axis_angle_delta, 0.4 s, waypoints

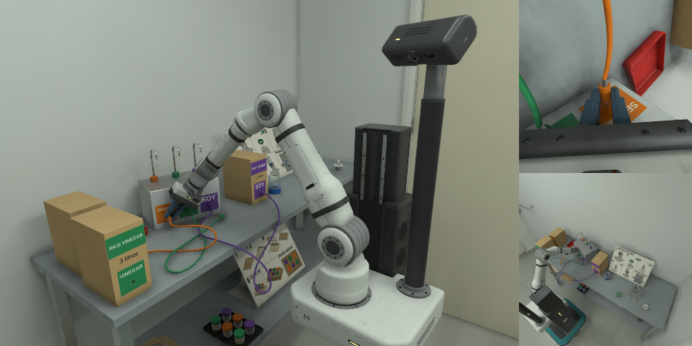R 215 -609 873, 49 -44 -75, 76 -20 62, 15. Base. Camera 823 435 1370, -69 -67 -29, -69 73 -4

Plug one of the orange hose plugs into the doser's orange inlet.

position: -0.5 -1.9 0.0; rotation: -0.22 0.21 -0.95 0.5; gripper: 0.0
base: 0.0 0.0 0.0
